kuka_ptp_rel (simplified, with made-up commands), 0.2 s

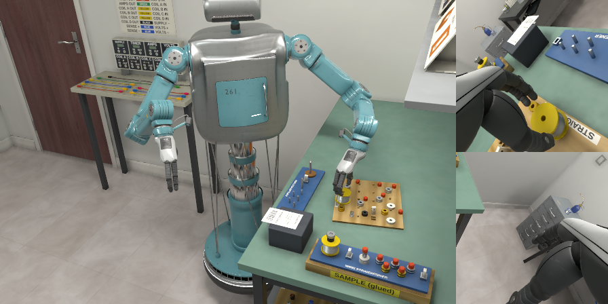R joints 31 35 -13 118 30 -96 26, 492 -283 1021, 0 0 -100, 100 0 0, 96, tips 15 -12 123, 21 106 124, 4 106 125. L joints 24 47 -23 95 68 -62 -30, 477 297 887, 0 0 -100, -70 71 0, 58, tips 15 -10 124, 23 -83 125, 6 -83 125. Torso joints 370. Base. Camera 1696 -190 1778, -87 6 -49, 12 99 -7

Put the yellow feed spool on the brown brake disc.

L: PTP_REL {A1 -0.52, A2 -0.90, A3 -0.47, A4 -1.80, A5 -0.28, A6 1.40, A7 -1.53}
L: GRIP(58.0)
